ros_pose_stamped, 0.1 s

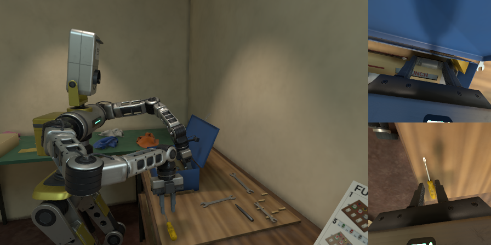R 436 -274 71, 4 -13 -99, 96 28 0, 27. L 533 19 88, 25 6 -97, 24 -97 0, 64. Base. Camera 445 -959 549, 6 97 -22, 100 -6 2
right_pose: {position: {x: 0.4356, y: -0.2745, z: 0.0706}, orientation: {x: 0.598, y: 0.798, z: -0.041, w: 0.055}}
right_gripper: {position: 0.0272}
left_pose: {position: {x: 0.5333, y: 0.0193, z: 0.0882}, orientation: {x: -0.984, y: -0.120, z: -0.128, w: 0.017}}
left_gripper: {position: 0.0639}
base: {forward: 0.0000, left: 0.0000, turn_left: 0.000}

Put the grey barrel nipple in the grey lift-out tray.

right_pose: {position: {x: 0.4356, y: -0.2745, z: 0.0626}, orientation: {x: 0.602, y: 0.796, z: -0.041, w: 0.055}}
right_gripper: {position: 0.0242}
left_pose: {position: {x: 0.5332, y: 0.0192, z: 0.0872}, orientation: {x: -0.984, y: -0.120, z: -0.128, w: 0.016}}
left_gripper: {position: 0.0538}
